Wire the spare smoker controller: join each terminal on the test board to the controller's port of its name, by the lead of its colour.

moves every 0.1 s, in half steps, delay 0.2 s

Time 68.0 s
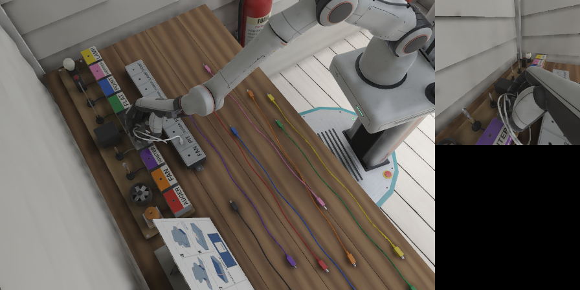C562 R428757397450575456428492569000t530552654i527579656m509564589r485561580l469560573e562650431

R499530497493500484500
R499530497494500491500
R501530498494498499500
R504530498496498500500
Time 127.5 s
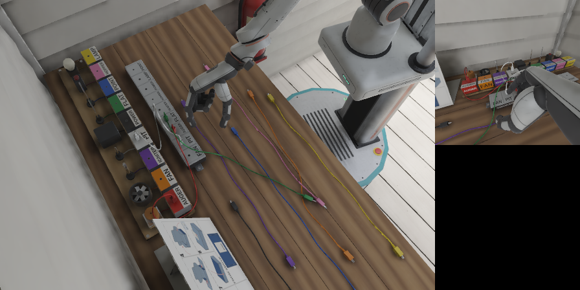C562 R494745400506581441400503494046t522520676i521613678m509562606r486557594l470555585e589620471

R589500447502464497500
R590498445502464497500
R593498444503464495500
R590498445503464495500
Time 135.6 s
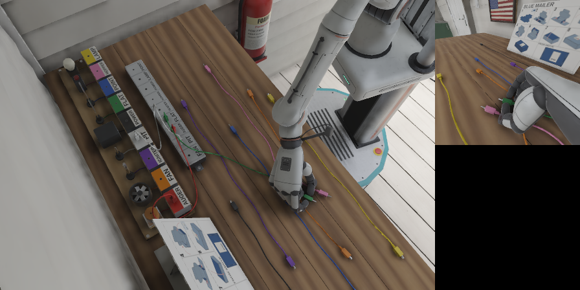C562 R566776351548583472451498413007t526546654i525587656m509562606r486557594l469555585e583638440

Ri499501501r499500500
Rt497502501i500498501
Rt498504501i500496501
Ri500495500
Rt498504500i500495500r501500500
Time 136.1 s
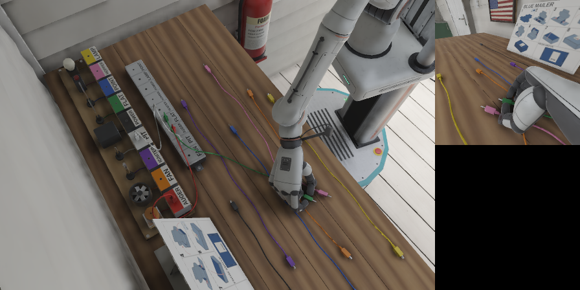C562 R566776351548583472451498413005t526547655i525586657m509562605r485557594l469555585e583638440

Rt498503500i500495500
Rt498503500i501495500
Rt498503500i500495500
Rt498501499i500498499m500500499r500500499l501500499
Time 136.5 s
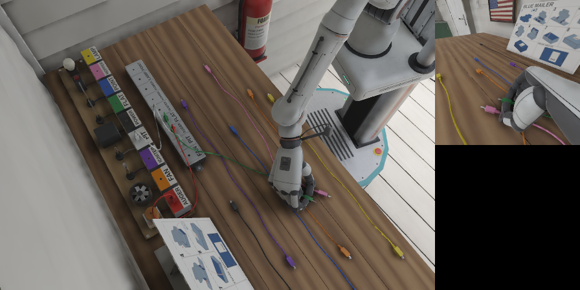C562 R566776351548583472451498413000t526550655i526581657m509562605r486557594l469555585e583638440

Rt499504498i501496498m500500496r500500496l501501496
Rm500500495
Rm500500495r500500496l501501496
R501498503m500500495r500500496l501501497
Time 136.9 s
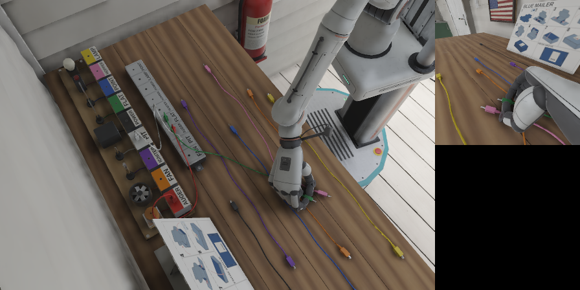C562 R566776351548583472451498413000t526551654i526580656m509562601r486557590l470556581e583638440

R501490503m500500496r500500496l500501497
R501476503m500500496r500501496l500500497
R501464503t499502499i500497499m500500496r499501497l500501497
R501470503m500501498r499502498l500500499
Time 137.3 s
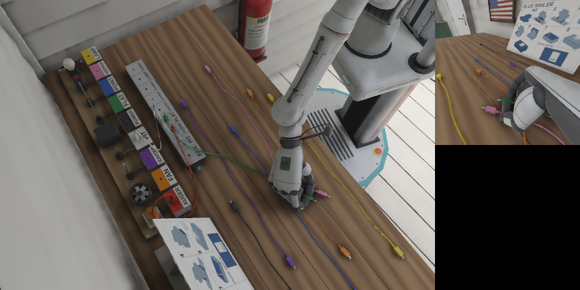C562 R565773351548583472451498413000t525551654i526580657m509562595r486557585l470557577e584637441

R501482503m500501501r499501500
Rm500500502l501499501
R501496503r500500501
hold
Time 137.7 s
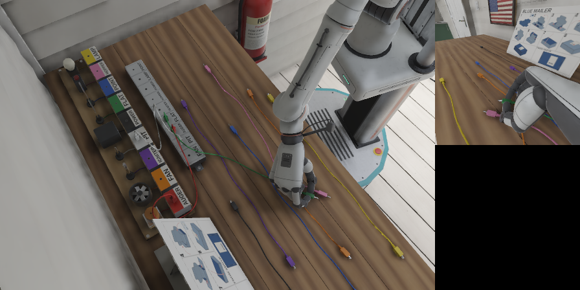C562 R566770351548583472451498413000t524551654i526580657m509562595r486558585l469557576e586634443

hold
R499484502499498502500t501505498i501495497m500500501r500500501l500500501
R496468502500498504500t501509496i502491495m500501500r500501499l500501500
R483442501502498508500t501513494i502487493m500501497r500501497l500501498
R471422501503496514500m500500496l501501497
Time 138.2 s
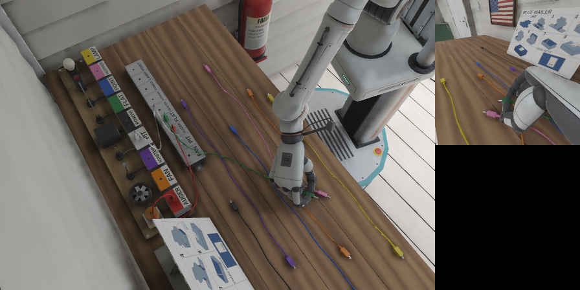C562 R565766352546584472452497412000t525552654i526580656m509563596r486559585l469558577e587632444

R460408501505494519500t502515493i503485492m500500496r500501496l500501497
R454408502505494522500t503518492i504483490m500501497l500501497
R441414501505494522500t503520490i504481488m500501497r499502498
R427428500505494522500t503523488i505478486m500501498r499502498
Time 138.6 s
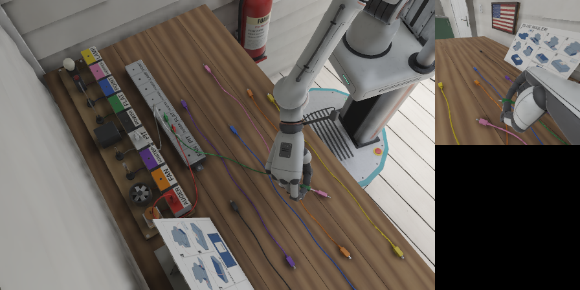C562 R556749352536590476455494411000t524552654i526579657m509563591r486560581l469559574e594624453

R416446500505494522500t503522488
R408460500505496522500t503520490i504481488
R404476500503496523500t502515492i503485491m500501499r500501498l500501499
R403488501503494523500t502518491i503483490m500500499r500501499
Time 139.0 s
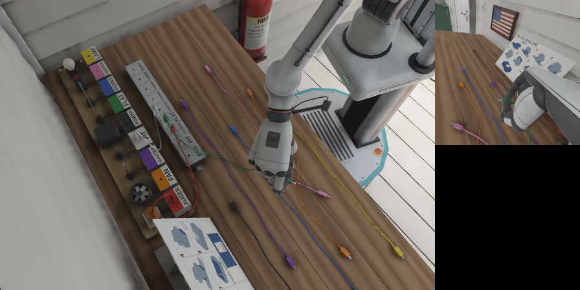C562 R537737352521596481460491409000t524552654i526580657m509564589r485561580l469559572e594623456

R400494502504494524500t503520490i504480488
R403496501504496524500t503522488i505478486
R403496501504496524500t503525486i505476484m500500501l501499501
R400496502504496524500t504525486
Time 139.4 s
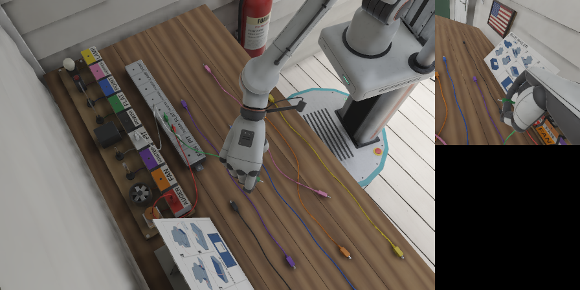C562 R511736352504599486467488407000t524552654i526580657m509564588r486562579l468560571e586628453

R400498502504496524500
R403498506501496524500
R403496513501496524500
R406496522504496524500
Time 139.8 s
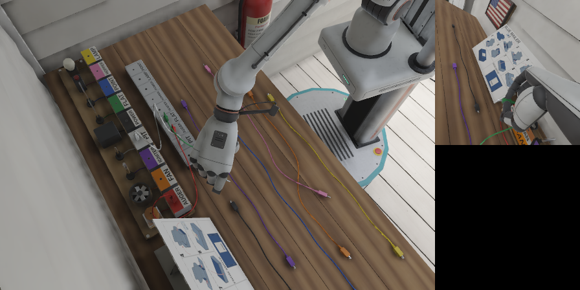C562 R491735353490599489472486405000t525552654i527580657m509564589r486562579l469559572e577635450

R408498535504496524500
R413498545503496525500
R419496559501496524500
R428498568503494523500
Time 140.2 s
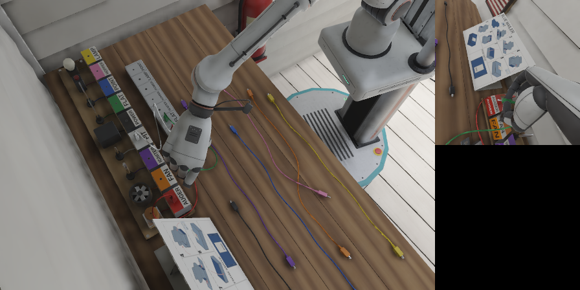C562 R467735362471595492478485403000t525552654i527580657m509564589r486562579l469559572e570641451

R431498575504494524500
R436496578504496524500
R439498580504496524500t503522488i504478486
R438498582504496524500t502518491i503481489m500500499l500501499
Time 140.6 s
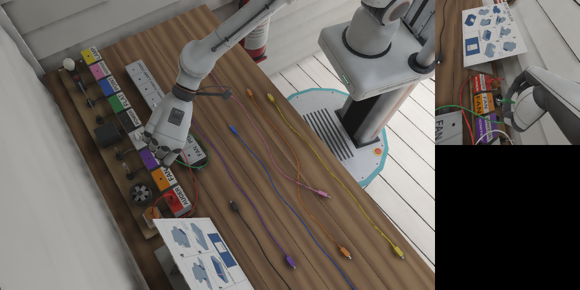C562 R451734378456589493485485402000t525552654i527580657m509564589r486562579l469559572e566641457

R438498582505496522500t502514493i502485491m500501497r500501498l500501498
R437498583505496522500t502511495i502489494m500501498l500501499
R435498582504494524500r500500499l501500500
R436500581506494525500m500499501r499499501
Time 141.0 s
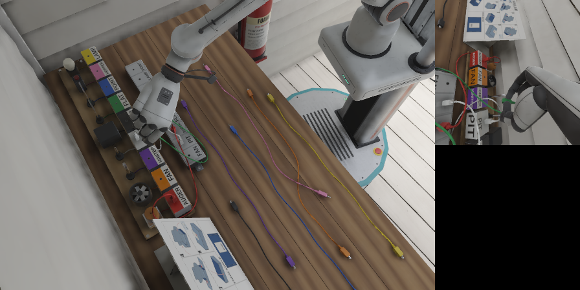C562 R436734396441581494491487401000t525552654i526580657m509565587r486562578l468560571e562642464

R438500582506496525500t501515493i502485492m500499502l501499501
R438498582504496524500t501514493i502486492m500499501
R438502582505496522500t502513494i503487493
R439510577505496522500t502516492i503484491
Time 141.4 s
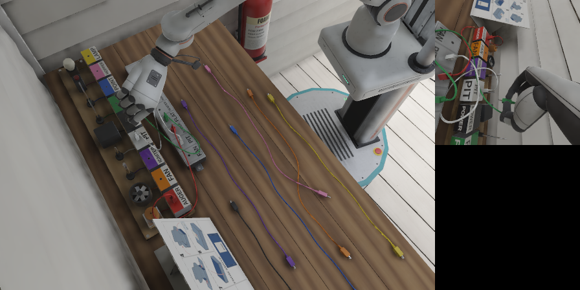C562 R421734414428569495497490401000t524552654i526580657m509564588r485561579l468560571e557646471

R444520571504496521500t502513494i503487493
R450530566504496521500t502516492i503484491
R465542546504496517500t502518491i504482489m500500501
R479552530503498511500t503521489i505480487
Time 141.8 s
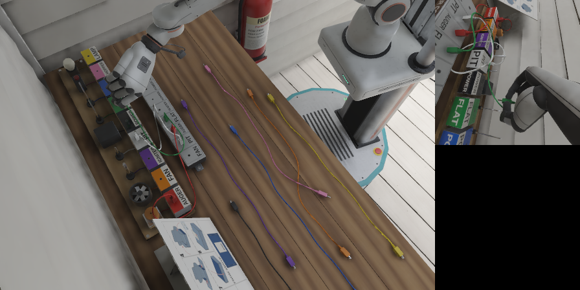C562 R409738428420559494502493400000t525552654i526580657m509564588r485561579l468560572e550654477

R491548515t503523488i505477486
R496538507i505478486
R501522503t503519491i504481489m500501498r500501499l500501499
R503512502t502514493i503485492m500501497r500501498
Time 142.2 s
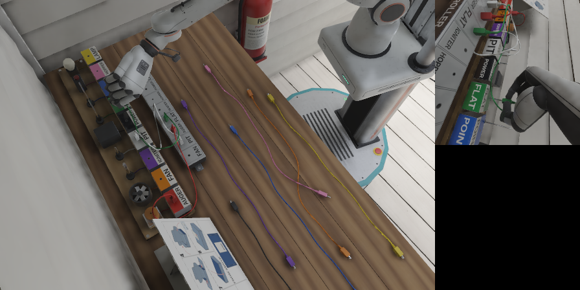C562 R406749432417556494503494400000t524552654i526580657m509564589r485561579l468560571e546662479

R502502501499500502500t501512494i502488493m500501499r500501499
Ri502487493m500500501l501499501
Rr500500501
hold
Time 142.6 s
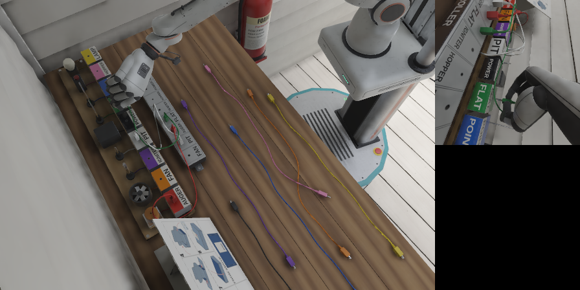C562 R406750432417555494503493400000t524552654i526580657m509565587r485562578l468560571e546663479

hold
hold
R503496499
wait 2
R504498500
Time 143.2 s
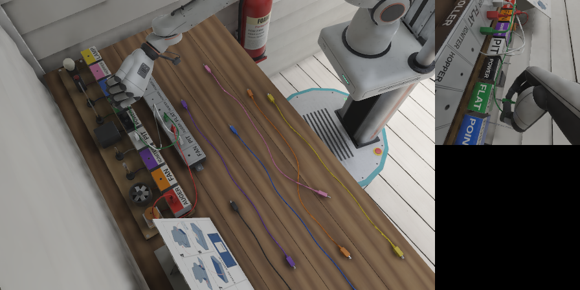C562 R406750432417555494503493400000t524552654i526580657m509565588r486562579l468559572e546663479

hold
hold
R502504501497500501500
R502510501494500501500
R501516503494500501500
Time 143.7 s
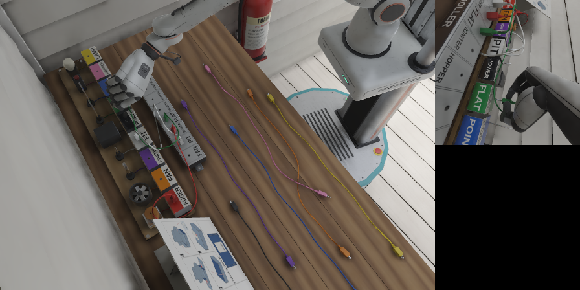C562 R406750432417555494503493400000t524552654i526580657m509565588r486562579l468559572e546663479

R501518503493500500500
R502516501494500501500
R502510501496500502500
R503506499
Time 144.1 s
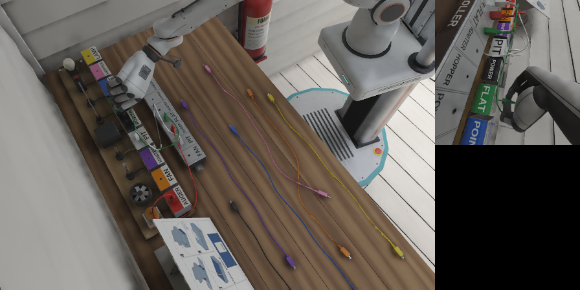C562 R406754432417554491503489401000t524552654i526580657m509565588r486562579l468559572e544666479

R502508501t502515493i503485491m500499501
Rt503517492i504482490
Rt503520490i504480488
Rt504522488i505478486
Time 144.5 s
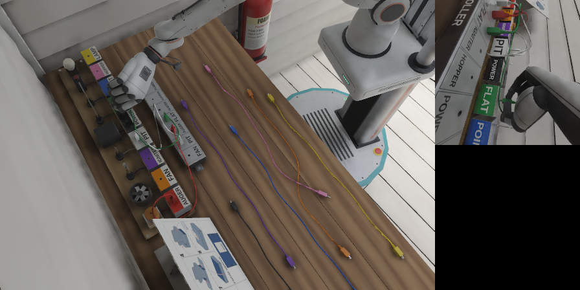C562 R406754432416553490503487401000t523552654i526580657m509564589r486562579l468559572e544667480

Rt504525487i505476484
Rt505526486i505475483
hold
hold
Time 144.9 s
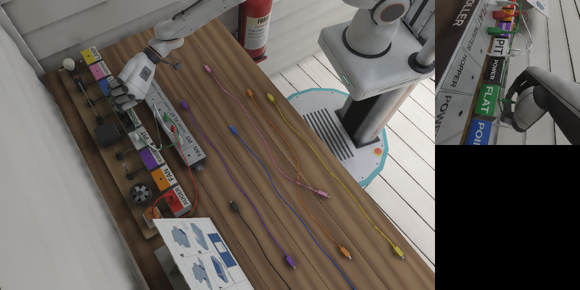C562 R406755432416554490503487401000t523553654i526580657m509564589r486562579l468559572e544667480

R503500499
R503502499
R500504500
hold
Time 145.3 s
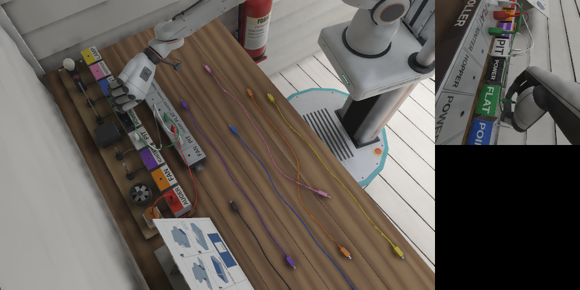C562 R406755432416554491503488401000t523553654i526580657m509564589r486562579l468559572e544667480

R502504501
hold
hold
hold
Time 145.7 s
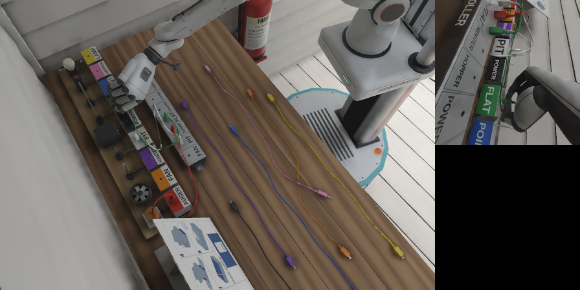C562 R406755432416554490503488401000t523553654i526580657m509564589r486562579l468559572e544667480

R502508501497500501500
R502512501494500501500
R502512501
hold
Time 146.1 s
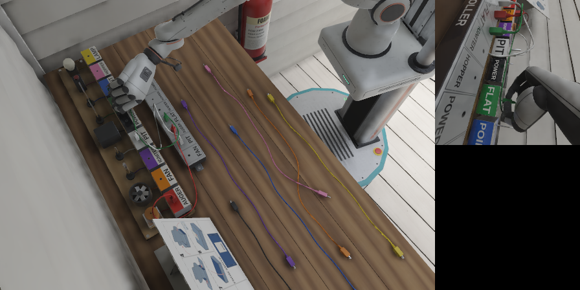C562 R406756432416553489503485401000t523553654i526580657m509564589r486562579l468559572e543668480

hold
R503508499t505523488i505477486m500500501r500499501l501499502
R503506499t503512494i502488492m500499507r500497504l502497504
R502502501t502498499i500502498m500498512r500498508l501497509
R502498501t502494501i499507500m500499513r500498508l501497509
R498488499504500498500t502492501i499508500l501499504
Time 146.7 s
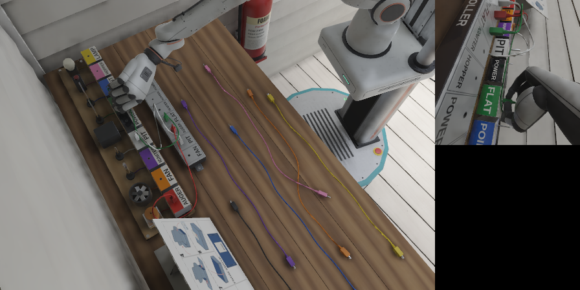C562 R406756432416553489503485401000t522553654i526580657m509563593r486560582l469557575e543668480

R497476498508500498500t501493502i499506501r500500503l501500502
R495468497513500498500t500498501i500501500m500500503r500500503l501500503
R497474498513500498500l501500503
R497484501r500500503
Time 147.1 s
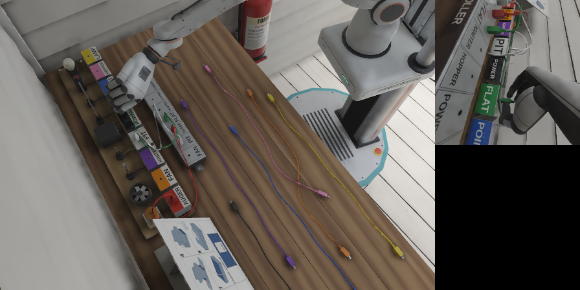C562 R405753432417555492503490401009t525545655i525588657m509562604r486559589l470555582e544666479

Rr500499502l500500501
R502496501500500500500t500501499
Rr500499501
Rr500499501
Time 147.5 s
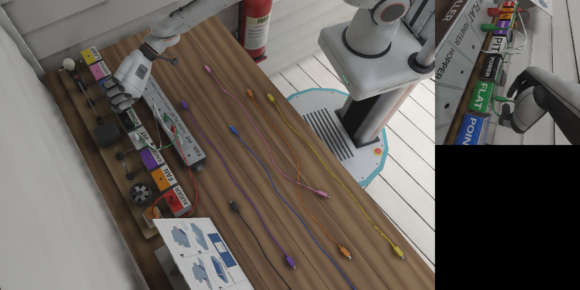C562 R404751432417556494503494400008t525546655i525588657m509562606r486558593l470555584e545665479

Rt500502500i500497500
Rt500504500i501495500
Ri501495500
Rt500503500i501495500
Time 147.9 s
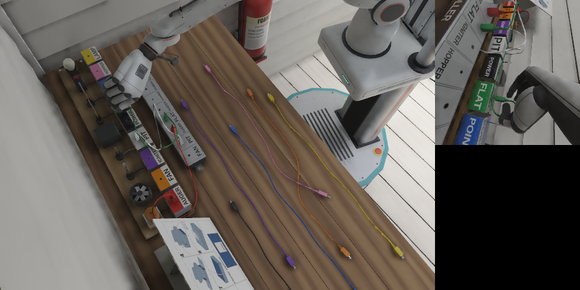C562 R404750432417556494503494400004t525548654i525585657m509562606r486557594l469555585e545665479

Rt500503500i500495500
Ri500495500
R502498501t500503500i500495500
Rt500504500i501495500
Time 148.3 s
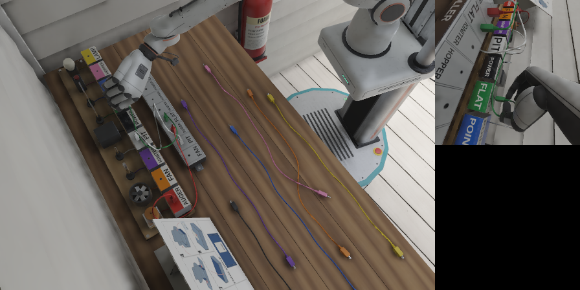C562 R404751432417556494503494400000t525552655i526579657m509562606r486557594l469555585e545665479

Rt500499500i500499500
Rt501510495i502490494m500500497r500500498l501501498
Rt503520489i504480487m500499495r500500496l501501496
Rt504527485i506475483r500500496
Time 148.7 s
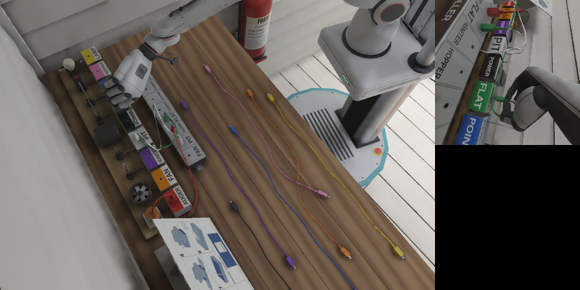C562 R404750432417556494503494400000t524553655i526577657m509562605r486557593l470555584e545665479

Ri505477485m500500495r500500496l501501496
Rm500500495r500500496l501501496
Rr500501496
Rm500500496r500501496l500501497
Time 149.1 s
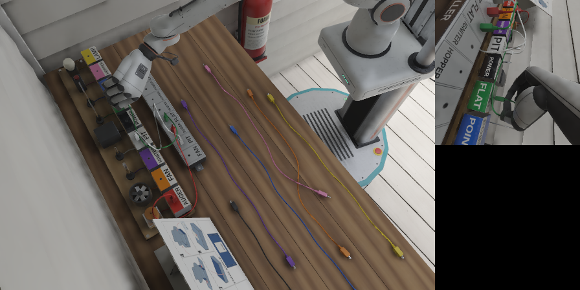C562 R404750432417555494503494400000t525555654i527574655m510561597r486557587l470557578e545665479

Rm500500496r500501496l500501497
hold
R502506501m500500496r499501496l500501497
R503512502
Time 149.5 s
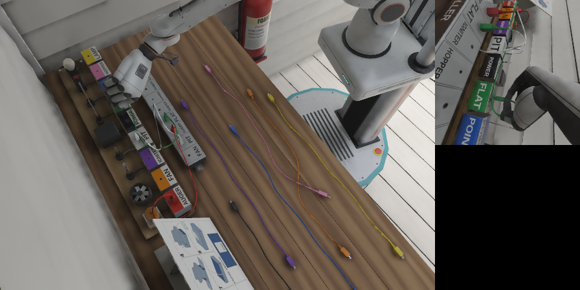C562 R404750432417555494503494400000t525555654i527574655m510561593r486558583l470558575e545665479

R503518502m500501497r499502498l500501498
R503524502
R502530504m499502499r500502499
R502534504
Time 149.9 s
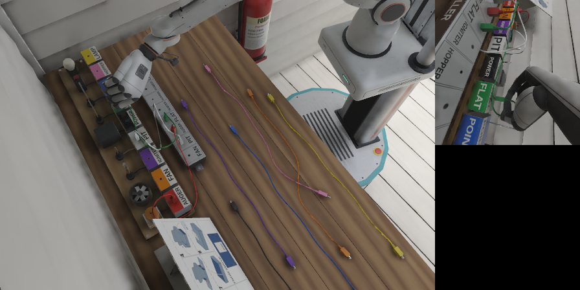C562 R404751432417555494503494400000t524555654i527574655m510562590r485560580l469559573e545666478

R505534503
R507538504
R507544504
R507550504
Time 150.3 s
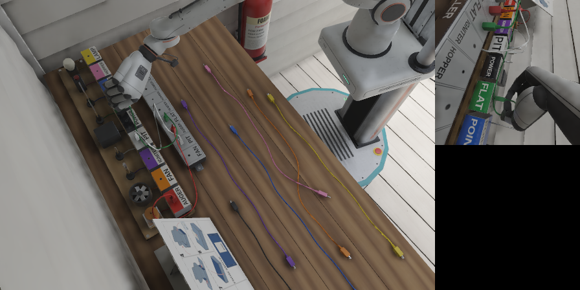C562 R404752432417555494503493400000t524555654i527574654m509564589r486560580l469559572e544667478

hold
hold
R507538504t504521491i503482492m500500501l500500501
R507526504t503503508i499500510m500497505r500499502l502497503
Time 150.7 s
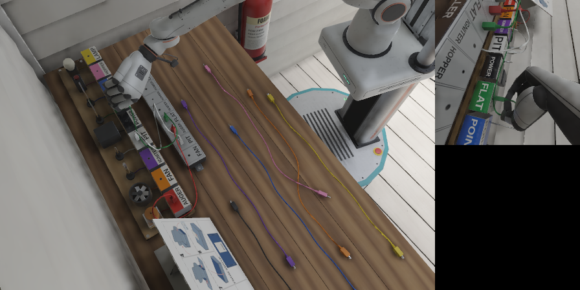C562 R404752432417555493503493400000t524555654i527574654m509564589r486560580l469559572e544668479

R507516504t499478520i496522520m500500508r500497509l501498506
R504508505t498468519i495533519m500499509r500497512l501498507
R499500502t498464513i496534512l500499505
R502482501t498480504i498520504m500500508r500500506
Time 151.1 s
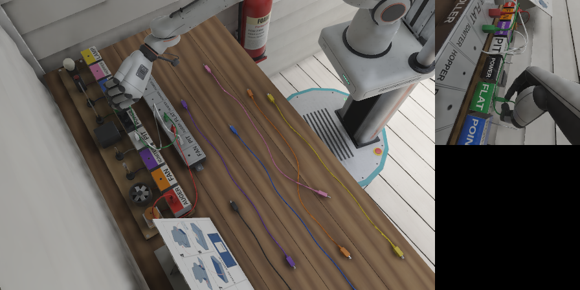C562 R405754432418556494503494400020t523537673i523594674m509562597r486557588l469557578e544667479

R513484501t499490501i499507502m500500506l500500502
R524484503t500496499l501500502
R540470503500504500500l501500502
R555460503501510498500t501499499l501500502
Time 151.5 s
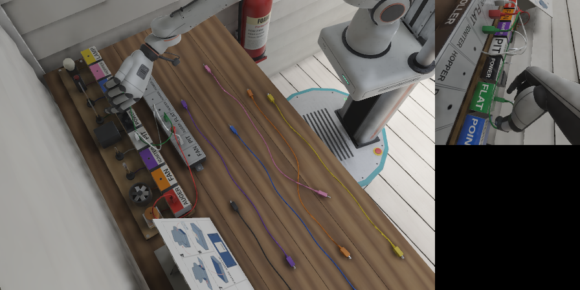C562 R408750432417555494503494400050t521516676i521613678m509562605r486557594l470556582e546662479

R563462501502522497500t500502500l500500502
R566476500501530494500t500503501
R563490501501532494500t500503501
R560496502503530495500t500502501
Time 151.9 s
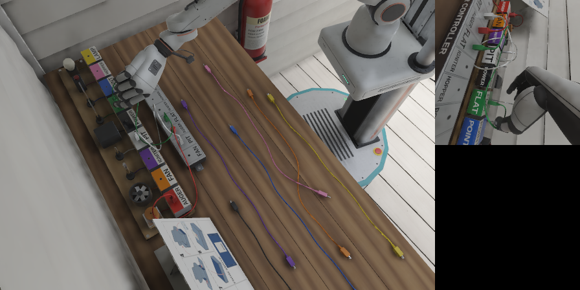C562 R419743433418557506488494401048t522518676i521613678m509562605r486557594l470556584e556646476

R556498501503528495500
R548496502502526497500
R545498499502524497500
R542498500502522497500
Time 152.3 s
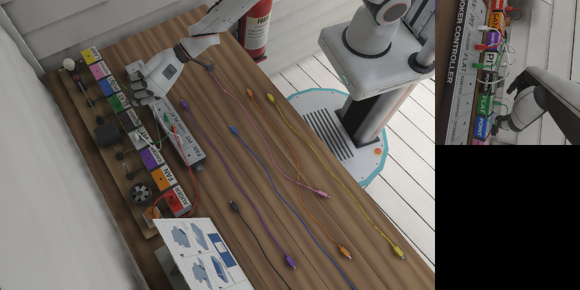C562 R431743434423559523467495406046t522520677i521613678m509562605r486557594l469556584e565636472

R539498501502520497500
R538498502500520496500
R539498501500522496500
R539500501502522497500
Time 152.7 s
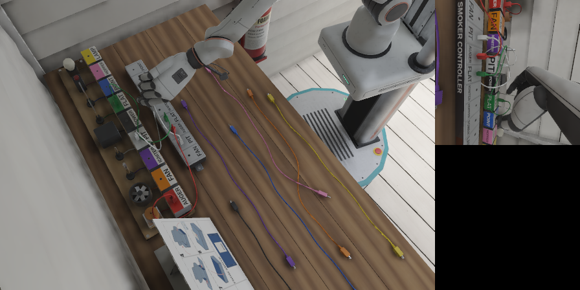C562 R441743435431562537451497413046t522520677i521613678m509562605r486557594l469556584e571632468

R542502500504522498500
R547504503502524497500
R550506503502528497500
R555510503502532497500
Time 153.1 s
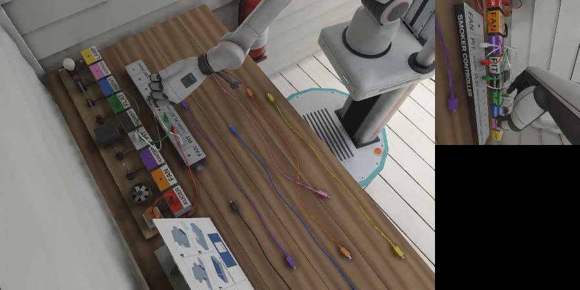C562 R451744436440563548437499423046t522520677i521613678m509562605r486557594l469556584e576629465

R557520502503534495500
R559528503503536495500
R553536502503536495500
R544542501503534495500
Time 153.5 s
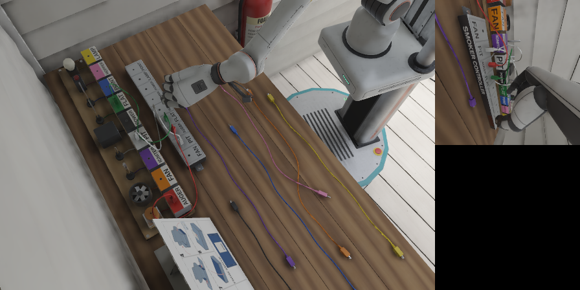C562 R463748437454565560421501438046t522520677i521613678m509562605r486557594l469556584e579629459

R532540501503526495500
R522534502502516497500
R512520503503508499500
R508510502502504501500
